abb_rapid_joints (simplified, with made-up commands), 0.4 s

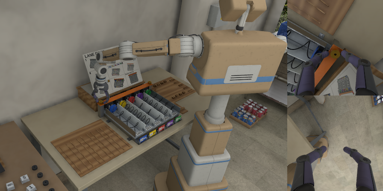R joints 48 11 38 47 -85 -111 141, 462 -404 185, 0 0 -100, 1 -100 0, 45, tips 0 -31 145, 0 31 146. L joints 58 72 -95 48 -56 16 -45, 252 675 117, 0 0 -100, 44 90 0, 32, tips 0 25 146, 0 -24 146. Torso joints 718. Base. Camera -1148 823 1105, 80 -24 -55, -23 -97 9
T_ROB_R: MoveAbsJ [48.3,10.7,37.8,46.8,-85.2,-111.1,140.7], v10, fine, tool0;
T_ROB_R: g_MoveTo 45.3;
T_ROB_R: Set_thumb [0.0,-31.3,145.5];
T_ROB_R: Set_index [0.0,30.6,146.3];
T_ROB_L: MoveAbsJ [57.9,72.0,-95.2,47.9,-55.8,15.5,-44.7], v10, fine, tool0;
T_ROB_L: g_MoveTo 32.3;
T_ROB_L: Set_thumb [0.0,24.6,145.9];
T_ROB_L: Set_index [0.0,-24.3,146.5];
Set_torso [718.4];
Set_base [0.0,0.0,0.0];

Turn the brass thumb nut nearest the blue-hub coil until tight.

T_ROB_R: MoveAbsJ [48.4,10.6,38.1,46.7,-85.3,-111.4,140.7], v10, fine, tool0;
T_ROB_R: Set_thumb [0.0,-31.1,145.4];
T_ROB_R: Set_index [0.0,30.5,146.3];
T_ROB_L: MoveAbsJ [53.8,71.6,-87.0,46.0,-58.9,13.1,7.7], v100, fine, tool0;
T_ROB_L: g_MoveTo 32.6;
T_ROB_L: Set_thumb [0.0,24.0,145.9];
T_ROB_L: Set_index [0.0,-24.7,146.5];
Set_base [0.0,-0.1,0.0];
